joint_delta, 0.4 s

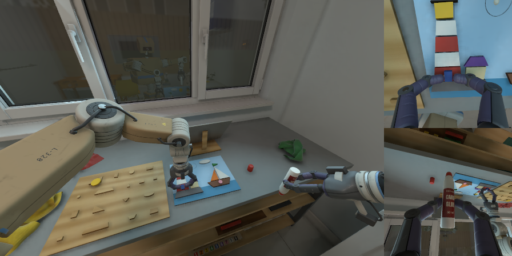R joints 110 65 -98 129 -49 -6 21, 443 -219 192, 51 48 -71, -68 73 0, 19, tips 0 -18 146, 0 18 146. L joints 101 9 -118 77 -65 14 -82, 446 148 13, 0 -1 -100, 47 -88 0, 15, tips 0 17 130, 0 -15 130. Torso joints 411. Base. Head 14 31. Camera 118 20 543, 82 21 -52, 25 -97 0

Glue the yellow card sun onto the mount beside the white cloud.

R500500500501500500500485t500521491i500469484 L525515515520478512521507t500505500i500493500
